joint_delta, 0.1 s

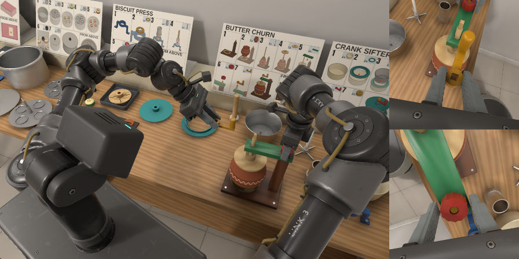R joints 123 10 -128 80 -65 38 -120, 599 -160 247, 0 0 -100, 99 12 0, 46. L joints 96 36 -70 117 -66 3 -71, 522 62 309, 27 -65 -71, -92 -39 1, 23. Torso joints 681. Camera 5 -251 931, 54 41 -74, 60 -80 -1

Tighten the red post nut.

R498501502500499498345500 L499500500500500499500477
